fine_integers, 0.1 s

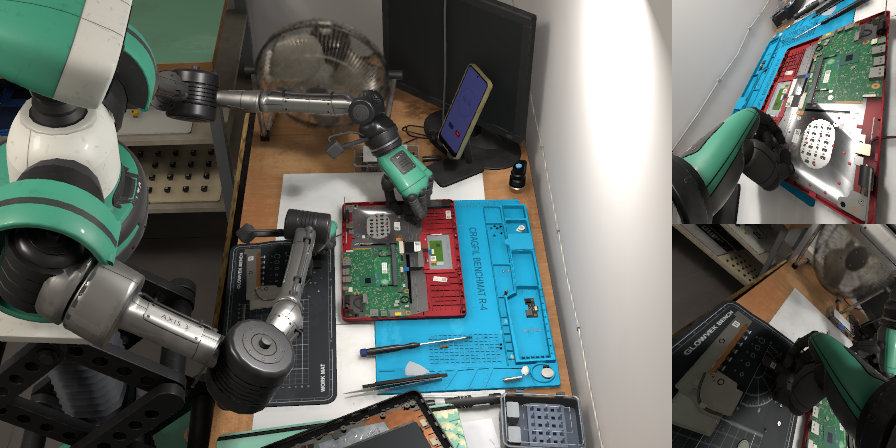R 359 130 7, 0 0 -100, 1 100 0, 6, tips 18 32 106, 18 61 108, 6 45 62, -10 43 56, -22 41 51. L 540 238 8, 1 0 -100, -67 75 -1, 2, tips 18 -34 107, 18 -59 108, 7 -44 75, -10 -40 66, -21 -39 60. Base. Camera 446 -1099 1246, -2 73 -68, 100 -3 -6
35946,13023,650,-214,-31405,-56,614,1794,3190,10649,1799,6073,10847,623,4534,6237,-1000,4319,5593,-2161,4132,5099,54032,23840,773,-11163,29296,-84,229,1777,-3415,10684,1824,-5912,10803,652,-4377,7452,-971,-4009,6629,-2109,-3884,5978,0,0,0

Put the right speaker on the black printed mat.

36019,13037,600,-212,-31399,-52,781,1793,3038,10652,1794,6222,10849,625,4536,6229,-1013,4348,5569,-2104,4083,5167,54007,23855,260,-11189,29331,-7,489,1843,-3406,10695,1644,-6372,11120,648,-4374,7458,-979,-4020,6666,-2058,-3893,5933,-1,-1,1
